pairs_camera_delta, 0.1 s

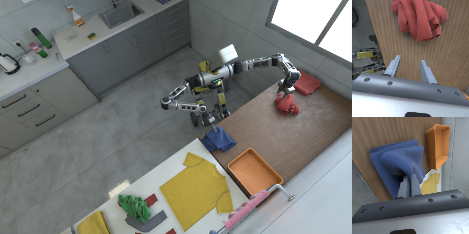R 310 108 1349, 50 84 19, 26 7 -96, 7. L 805 -169 1305, 13 50 85, 30 80 -52, 51. Base. Camera 1345, -14 -50 -86

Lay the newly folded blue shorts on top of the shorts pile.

R: position x=-1 y=+1 z=+9 rotation rx=-0.9 ry=+0.3 rz=-0.6 grip=-2 | L: position x=+0 y=+0 z=+0 | base forward=+0 left=+0 turn_left=+0.0
